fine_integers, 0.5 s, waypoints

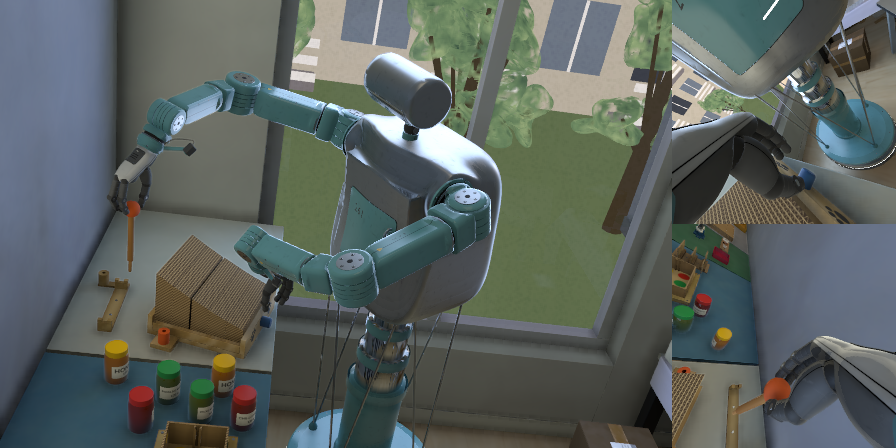R 636 -246 1085, 0 -1 -100, 94 34 0, 31, tips 15 22 124, 21 67 126, 4 68 125. L 347 -40 883, 6 -6 -100, 93 36 4, 37, tips 15 -20 125, 21 -73 126, 4 -73 125. Base. Camera 1153 1294 1941, -51 -72 -46, -85 51 14
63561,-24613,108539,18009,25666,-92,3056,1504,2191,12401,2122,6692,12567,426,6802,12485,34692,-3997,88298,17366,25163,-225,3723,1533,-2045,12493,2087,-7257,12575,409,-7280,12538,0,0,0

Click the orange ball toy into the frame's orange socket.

62023,-13292,109889,14537,27814,25,1573,1591,3055,12243,2041,6080,12372,419,6678,12441,34684,-3994,88292,17364,25162,-229,3720,1517,-2060,12492,2082,-7250,12577,405,-7339,12548,8,-2,3
